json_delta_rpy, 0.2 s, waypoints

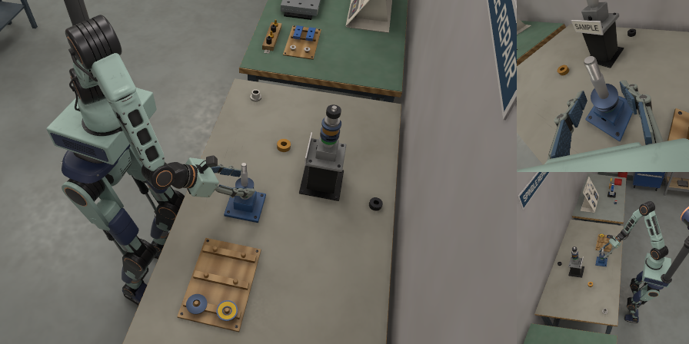R 493 -25 985, 55 60 -58, 75 -66 1, 72. Base. Camera 856 -799 2061, -24 59 -77, 93 37 0

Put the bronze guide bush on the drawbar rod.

{"arm": {"position": {"x": -54.4, "y": -14.3, "z": 13.0}, "rotation": {"roll": 0.0, "pitch": 0.2, "yaw": -0.5}}, "base": {"forward": 0.0, "left": -0.2, "turn_left": 0.0}}
